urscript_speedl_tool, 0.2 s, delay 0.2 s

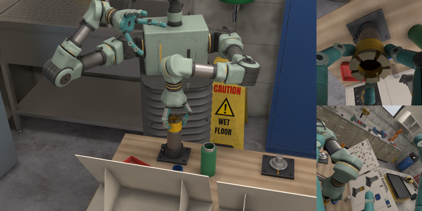R -46 634 1430, 80 7 -60, -59 -11 -80, 142, tips 0 -82 147, 71 41 147, -71 41 147. L 38 985 1373, 0 100 0, 99 0 -13, 52, tips 0 35 146, 29 -16 146, -31 -17 146. Camera 1151, -1 55 83, 100 2 0

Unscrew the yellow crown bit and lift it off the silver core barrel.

speedl(in_tool([0.000, 0.000, 0.000, 0.00, 0.00, 0.00]), a=5) # right
rq_move(0) # right
set_thumb([0.000, 0.000, 0.000]) # right
set_index([0.000, 0.000, 0.000]) # right
set_middle([0.000, 0.000, 0.000]) # right
speedl(in_tool([-0.003, 0.002, -0.001, -0.02, 0.01, -0.22]), a=5) # left
rq_move(188) # left
set_thumb([0.000, 0.000, 0.000]) # left
set_index([0.000, 0.000, 0.000]) # left
set_middle([0.000, 0.000, 0.000]) # left
